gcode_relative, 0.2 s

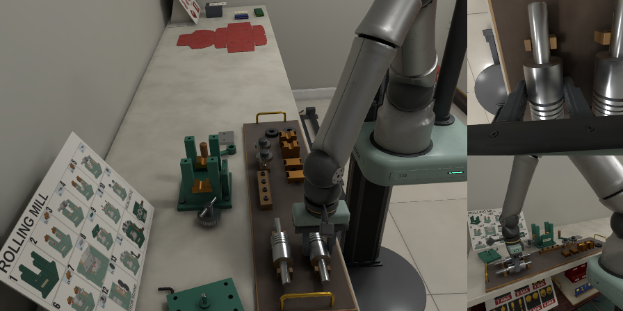R 363 -289 42, 0 0 -100, 1 -100 0, 43. Base. Camera 973 -439 718, -83 -3 -56, 1 100 -7

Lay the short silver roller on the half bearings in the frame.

G91 G1 X-2.6 Y-2.3 Z14.3 A0.0 B0.0 C0.0 S32.5
